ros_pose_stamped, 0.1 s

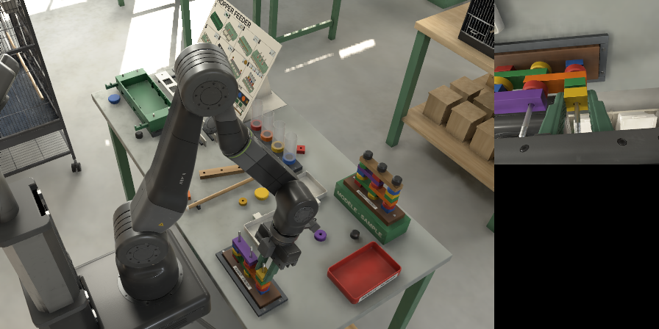R 298 -164 97, -35 -1 -94, 3 -100 0, 26. Base. Camera -89 -707 1143, 37 60 -71, 86 -51 1
pose: {position: {x: 0.2980, y: -0.1635, z: 0.0967}, orientation: {x: 0.984, y: 0.014, z: -0.176, w: 0.001}}
gripper: {position: 0.0257}
base: {forward: 0.0000, left: 0.0000, turn_left: 0.000}

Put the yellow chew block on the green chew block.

pose: {position: {x: 0.2984, y: -0.1627, z: 0.0936}, orientation: {x: 0.984, y: 0.014, z: -0.175, w: 0.001}}
gripper: {position: 0.0357}
